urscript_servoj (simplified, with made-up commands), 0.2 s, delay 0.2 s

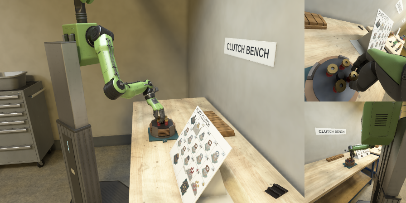R joints -27 37 116 -100 116, 242 -420 111, 1 1 -100, -20 -98 -1, 27, tips 14 25 124, 24 67 125, 6 67 126, -10 40 64. Torso joints 931. Base. Camera -659 -1279 646, 67 67 -32, 70 -71 -5
servoj([-0.4785, 0.6512, 2.0277, -1.7521, 2.0221])
rq_move(183)
set_thumb([0.014, 0.025, 0.124])
set_index([0.024, 0.067, 0.125])
set_middle([0.006, 0.067, 0.126])
set_ring([-0.010, 0.040, 0.064])
set_torso([0.931])
set_base([0.000, 0.000, 0.0000])

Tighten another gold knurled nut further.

servoj([-0.5700, 0.7178, 2.0652, -1.5835, 1.9060])
rq_move(184)
set_thumb([0.014, 0.026, 0.124])
set_index([0.023, 0.067, 0.125])
set_ring([-0.010, 0.041, 0.065])
set_base([0.000, 0.000, -0.0002])
